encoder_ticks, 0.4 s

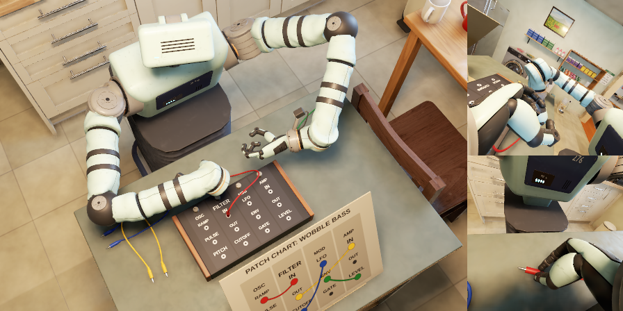R joints 96 50 -64 109 160 -117 -6, 389 -93 21, -8 -40 -91, -71 66 -23, 0, tips 12 30 104, 14 47 105, 5 37 53. L joints 138 69 -126 107 -133 -74 -10, 416 58 182, -85 -48 -23, -50 87 5, 14, tips 14 -21 91, 14 -59 92, 5 -37 63. Torso joints 124. Base. Camera 988 -278 1414, -40 21 -89, 49 87 -2
3137,2612,1320,3292,3868,717,1980,0,12,30,104,14,47,105,5,37,53,3616,2837,617,3263,539,1210,1935,14,14,-21,91,14,-59,92,5,-37,63,124,0,0,2048

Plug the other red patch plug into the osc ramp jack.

3144,2613,1320,3290,3877,715,1983,0,12,34,103,14,43,104,5,37,56,3615,2836,617,3262,539,1210,1934,14,14,-21,91,14,-58,92,5,-37,63,124,0,0,2048
